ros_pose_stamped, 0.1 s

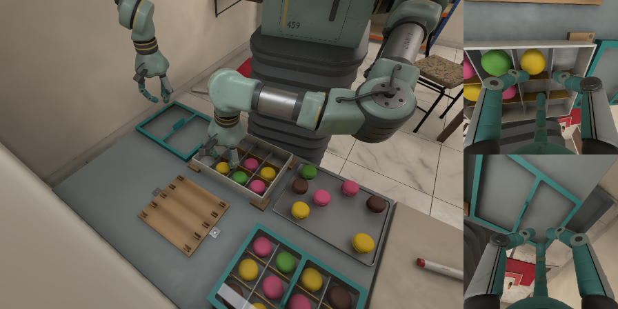R 318 -386 119, 0 0 -100, -23 -97 0, 21, tips 0 -19 147, 16 9 146, -16 9 147. L 407 -124 46, -9 -10 -99, 32 -95 7, 45, tips 0 31 147, 26 -15 146, -27 -15 146. Base. Camera 801 77 553, -60 -28 -75, -40 92 -2
right_pose: {position: {x: 0.3183, y: -0.3864, z: 0.1192}, orientation: {x: -0.993, y: 0.118, z: -0.001, w: 0.001}}
right_gripper: {position: 0.0214}
right_thumb: {thumb_x: 0.0000, thumb_y: -0.0187, thumb_z: 0.1465}
right_index: {index_x: 0.0162, index_y: 0.0091, index_z: 0.1464}
right_middle: {middle_x: -0.0164, middle_y: 0.0092, middle_z: 0.1465}
left_pose: {position: {x: 0.4067, y: -0.1242, z: 0.0461}, orientation: {x: 0.985, y: 0.160, z: -0.051, w: 0.042}}
left_gripper: {position: 0.0449}
left_thumb: {thumb_x: 0.0000, thumb_y: 0.0306, thumb_z: 0.1466}
left_index: {index_x: 0.0259, index_y: -0.0152, index_z: 0.1464}
left_middle: {middle_x: -0.0267, middle_y: -0.0150, middle_z: 0.1463}
base: {forward: 0.0000, left: 0.0000, turn_left: 0.000}

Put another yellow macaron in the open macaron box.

right_pose: {position: {x: 0.3184, y: -0.3863, z: 0.1192}, orientation: {x: -0.993, y: 0.118, z: -0.001, w: 0.000}}
right_gripper: {position: 0.0215}
right_thumb: {thumb_x: 0.0000, thumb_y: -0.0188, thumb_z: 0.1465}
right_index: {index_x: 0.0166, index_y: 0.0092, index_z: 0.1465}
right_middle: {middle_x: -0.0168, middle_y: 0.0092, middle_z: 0.1466}
left_pose: {position: {x: 0.4069, y: -0.1254, z: 0.0487}, orientation: {x: 0.985, y: 0.160, z: -0.051, w: 0.042}}
left_gripper: {position: 0.0455}
left_thumb: {thumb_x: 0.0000, thumb_y: 0.0305, thumb_z: 0.1467}
left_index: {index_x: 0.0261, index_y: -0.0157, index_z: 0.1467}
left_middle: {middle_x: -0.0274, middle_y: -0.0150, middle_z: 0.1464}
